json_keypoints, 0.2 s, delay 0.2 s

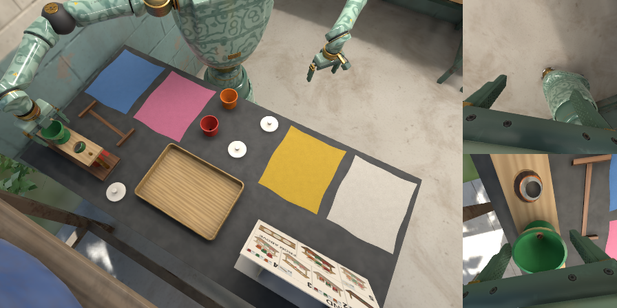R 284 -741 196, 1 0 -100, -64 77 -1, 99. L 343 332 85, 0 0 -100, 0 -100 0, 110. Base. Camera 935 -290 1035, -37 12 -92, 35 93 -2
{"right": {"points": [282.6, -741.1, 315.9, 321.9, -786.8, 196.4, 246.5, -695.1, 195.5]}, "left": {"points": [342.7, 332.4, 205.4, 342.7, 267.4, 85.4, 342.5, 397.4, 85.4]}, "base": [0.0, 0.0, 0.000]}

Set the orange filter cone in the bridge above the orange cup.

{"right": {"points": [284.8, -740.7, 331.0, 322.6, -786.9, 211.2, 247.2, -695.2, 210.9]}, "left": {"points": [342.7, 332.6, 205.2, 342.7, 267.6, 85.3, 342.6, 397.6, 85.2]}, "base": [-0.1, 0.0, 0.000]}
